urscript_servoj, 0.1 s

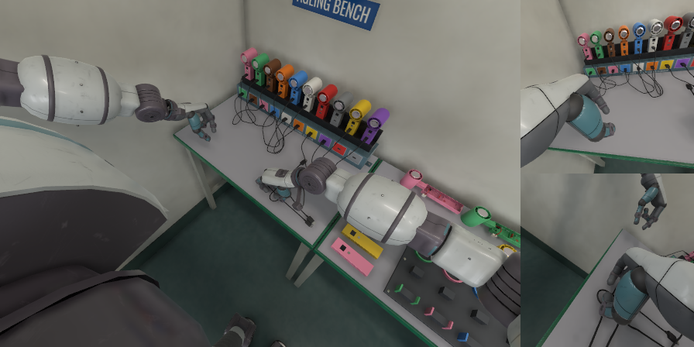R joints 65 18 -92 95 62 -39 -10, 478 229 8, 0 9 -100, 5 100 9, 9, tips 24 38 133, 26 79 136, 8 54 92. L joints 59 92 -85 109 53 -15 63, 518 534 123, 10 -33 -94, -97 -23 -2, 11, tips 21 -36 153, 23 -81 154, 9 -54 93. Torso joints 554. Base. Camera 109 39 742, 48 31 -82, 54 -84 0
servoj([1.1293, 0.3183, -1.6141, 1.6600, 1.0745, -0.6777, -0.1770]) # right
rq_move(237) # right
set_thumb([0.024, 0.038, 0.133]) # right
set_index([0.026, 0.079, 0.136]) # right
set_middle([0.008, 0.054, 0.092]) # right
servoj([1.0302, 1.6142, -1.4814, 1.9025, 0.9183, -0.2587, 1.0980]) # left
rq_move(231) # left
set_thumb([0.021, -0.036, 0.153]) # left
set_index([0.023, -0.081, 0.154]) # left
set_middle([0.009, -0.054, 0.093]) # left
set_torso([0.554])
set_base([0.000, 0.000, 0.0000])

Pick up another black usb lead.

servoj([1.1191, 0.3137, -1.6222, 1.6474, 1.0556, -0.6665, -0.1784]) # right
set_index([0.026, 0.078, 0.135]) # right
set_middle([0.008, 0.054, 0.093]) # right
servoj([1.0296, 1.6138, -1.4819, 1.9016, 0.9196, -0.2583, 1.0968]) # left
rq_move(230) # left
set_thumb([0.021, -0.035, 0.153]) # left
set_base([0.000, 0.000, 0.0001])
